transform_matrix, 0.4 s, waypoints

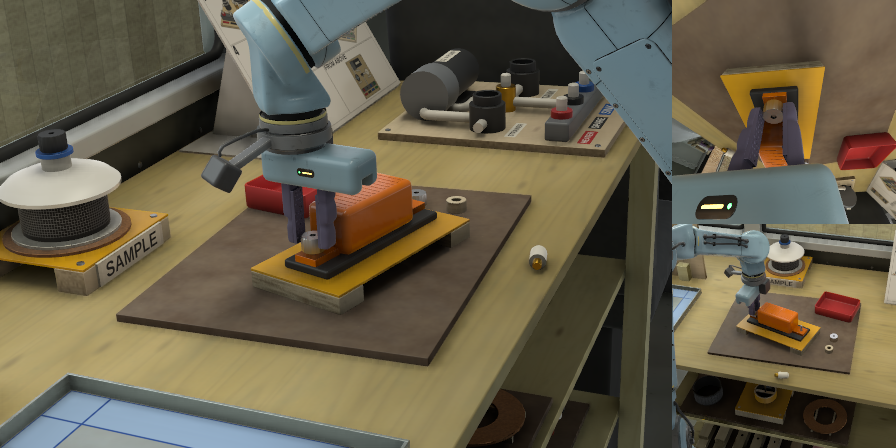R 564 -47 930, 1 0 -100, 99 -12 1, 23. Camera 96 807 1331, 42 -83 -38, -90 -43 -6
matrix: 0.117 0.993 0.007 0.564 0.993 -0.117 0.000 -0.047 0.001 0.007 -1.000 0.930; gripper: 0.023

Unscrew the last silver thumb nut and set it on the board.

matrix: -0.294 0.956 0.006 0.563 0.956 0.294 0.002 -0.042 0.001 0.006 -1.000 0.930; gripper: 0.017
